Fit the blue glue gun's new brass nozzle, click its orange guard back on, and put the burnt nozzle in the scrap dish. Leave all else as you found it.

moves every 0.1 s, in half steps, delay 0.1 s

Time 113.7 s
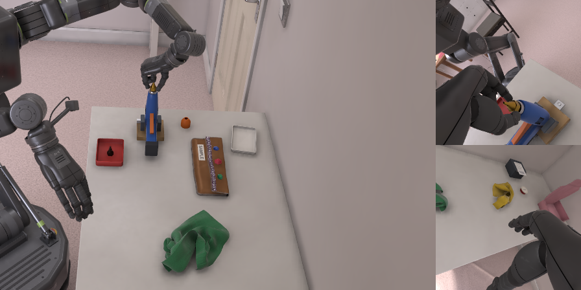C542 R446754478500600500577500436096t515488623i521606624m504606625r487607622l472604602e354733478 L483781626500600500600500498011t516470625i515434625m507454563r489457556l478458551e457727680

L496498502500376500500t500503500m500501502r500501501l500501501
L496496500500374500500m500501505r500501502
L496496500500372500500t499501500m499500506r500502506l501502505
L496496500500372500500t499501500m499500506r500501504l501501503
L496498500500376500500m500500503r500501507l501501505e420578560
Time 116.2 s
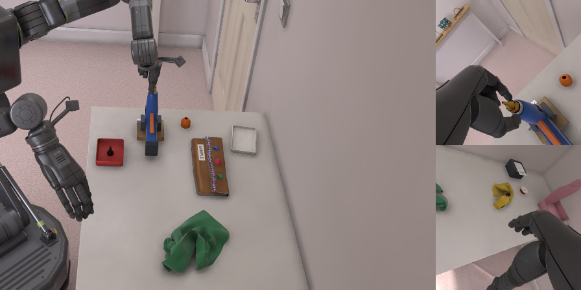C542 R446754478500600500577500436096t515488623i521606624m504606625r487607622l472604602e354732478 L483781627500600500489500401014t515474625i515433625m506457574r490460566l479461560e459720674

L498496500500500500500
hold
Lt500495500i500504500
L498498500500502500500
Lt500495500i500505500
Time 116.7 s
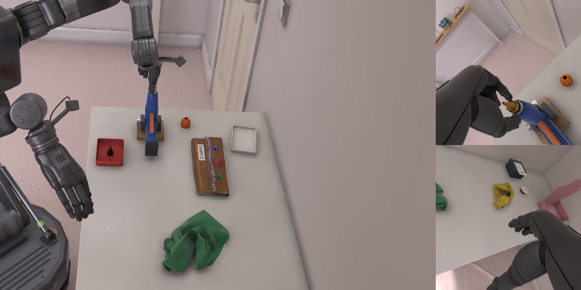C542 R446754478500600500577500436096t515488623i521606624m504606625r487607622l472604602e354733478 L483781627500600500489500401013t515473625i515433625m506457574r490460566l479461560e459720674

L498498500500504500500t500495500i500505500
L498496500500504500500t499495500i500505500
L498496498500510500500t500499499i500502499
L498498498500520500500t500494498i501507498m500500499r500500499l500499499
L496498498500538500500t501489496i502512496m500500497r500500497l500500498
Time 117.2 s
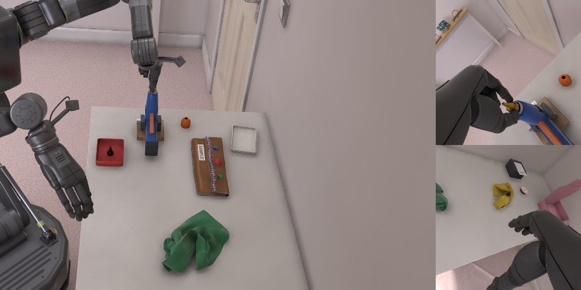C542 R446754478500600500577500436096t515488623i521606624m504606625r487607622l472604602e354733478 L483781627500600500485500401006t515468625i515438626m506457574r490460566l479461560e459720675

L496496500498560498500t501486496i503515495l501500497e482510534
L498496500498588500500m500500497r500500497l501499497
L498498500500608500500i502515495m500500497r500500497l501499497
L498498498500618500500m500500497r500500497
L496498498500620498500m500500497r500500497l500500498
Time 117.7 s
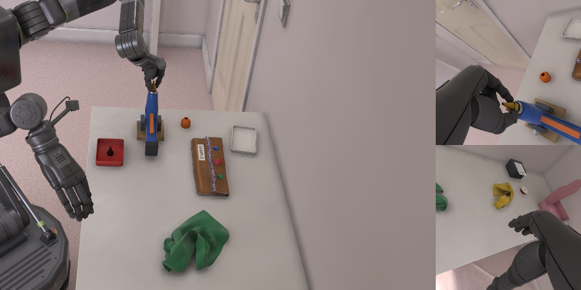C542 R446754478500600500577500436096t515488623i521606624m504606625r487607622l472604602e354733478 L483781627499600500435499424004t515467624i516439625m507457570r490459562l479460556e454725684

L496496498500620498500t502487496m500500497r500499497l500500498e418612590
L496496500500620498500e408604578
L498496500500618500500m500500497r500499497l500499498
L498498500500614498500
L498496498500616500500
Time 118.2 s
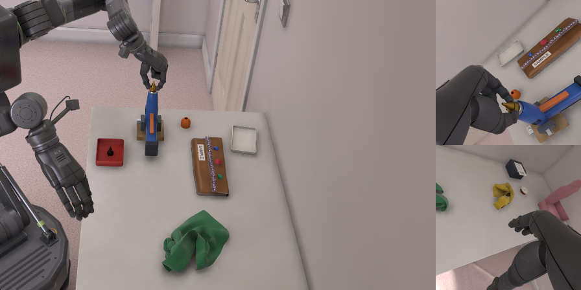C542 R446754479500600500577500436096t515488623i521606624m504606625r487607622l472604602e354733478 L483781627499600500401499511004t515467624i515439625m507456565r490459558l479460553e436748704

L498498498500616498500m500499498r500499499l500499499
L498498498500616500500
L498498498498614500500e508498496
L498498498498616500500
L498498498498618500500
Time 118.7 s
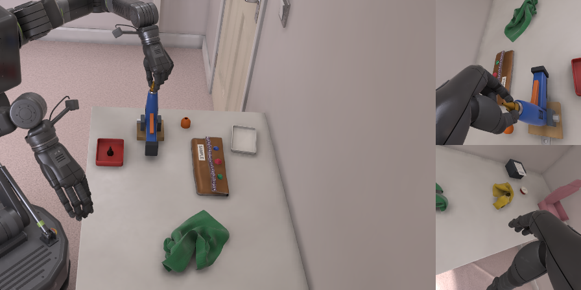C542 R446754479500600500577500436096t515488623i521606624m504606625r487607622l472604602e354733478 L483781627499600501451499587005t515467624i515439625m507455563r490458556l478458551e428753708

L496498498500620500500
L496496498500622500500
L496498498500622500500
L498498498498622500500
L496498498498620500500
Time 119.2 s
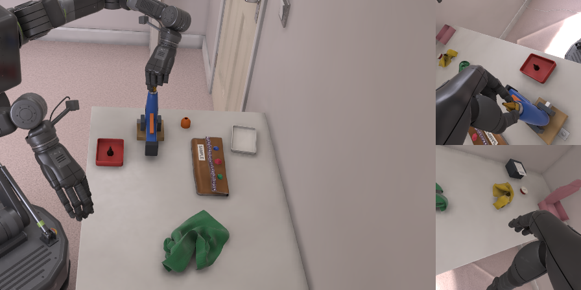C542 R446754478500600500577500436096t515488623i521606624m504606625r487607622l472604602e354733478 L483781627500600501545500589005t516467624i515439625m507455563r490458556l478458551e443741699

L496496498500620500500e564442420
L496496498500620498500
L498496500500620498500e546454426
L496498500500620500500
L496498500502620500500
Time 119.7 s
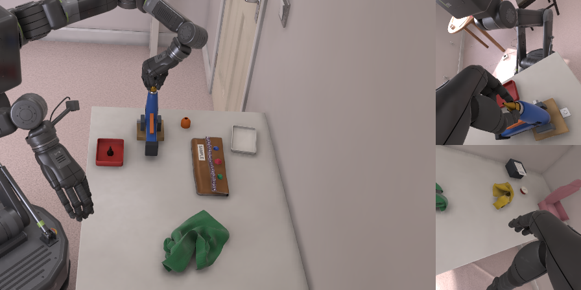C542 R446754478500600500577500436096t515488623i521606624m504606625r487607622l472604602e354733478 L483781627500600500599500512005t517467624i515439625m507455563r490458556l478458551e457729681

L498498498502622498500e520466450
L498498500500614498500e510454460
L498496500500576498500
L498496500500536500500
L498498500t499486495r500499499
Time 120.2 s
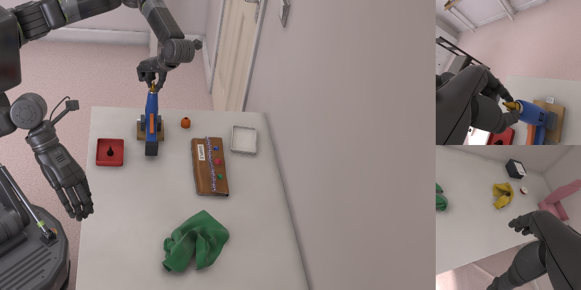C542 R446754478500600500577500436096t515488623i521606624m504606625r487607622l472604602e354733478 L483781627499600500570500428005t517467624i515439625m507455563r490458556l478458551e461721670

hold
hold
L496496498500488498500t500493498i501507498
L496496498500472498500t501500500i500501500r500501500
L498498500500446498500t501501500i500499500
